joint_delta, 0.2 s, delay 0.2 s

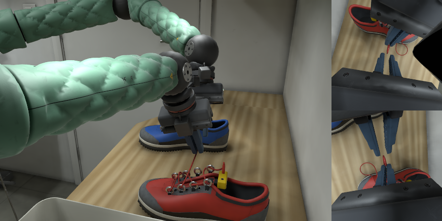R joints 97 32 -100 100 84 -63 -16, 840 -3 121, 28 24 -93, 96 -10 26, 4. L joints 105 36 -111 95 -62 53 -48, 844 48 136, 3 -48 -88, -99 9 -9, 14. Torso joints 556. Base. Camera 862 -610 467, -15 91 -38, 99 15 -1

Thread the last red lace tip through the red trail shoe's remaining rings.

R500501500500501500499496 L498497500499498497501500 B500500500
